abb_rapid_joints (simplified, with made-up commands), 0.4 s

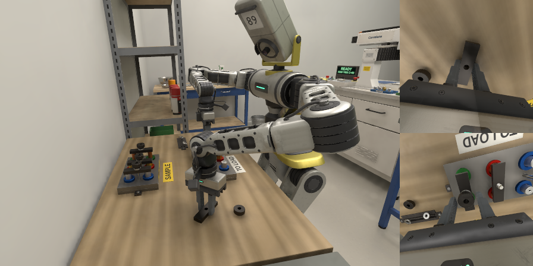R joints 98 28 -98 121 -86 82 -88, 328 -56 108, 0 0 -100, -1 100 0, 42. L joints 89 64 -107 108 84 -73 92, 405 298 14, 0 0 -100, 73 -68 0, 26. Torso joints 424. Base. Camera 494 814 440, -14 -93 -33, -99 17 -4
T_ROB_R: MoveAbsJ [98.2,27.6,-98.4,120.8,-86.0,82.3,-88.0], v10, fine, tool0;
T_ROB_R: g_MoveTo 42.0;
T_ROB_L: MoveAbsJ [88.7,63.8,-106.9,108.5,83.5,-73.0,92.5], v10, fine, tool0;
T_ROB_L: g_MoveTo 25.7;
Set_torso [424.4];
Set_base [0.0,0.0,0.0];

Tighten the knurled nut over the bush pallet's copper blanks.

T_ROB_R: MoveAbsJ [97.1,27.7,-97.4,120.8,-86.6,83.3,-134.8], v20, fine, tool0;
T_ROB_R: g_MoveTo 2.0;
T_ROB_L: g_MoveTo 1.3;
Set_base [-0.1,0.0,0.0];
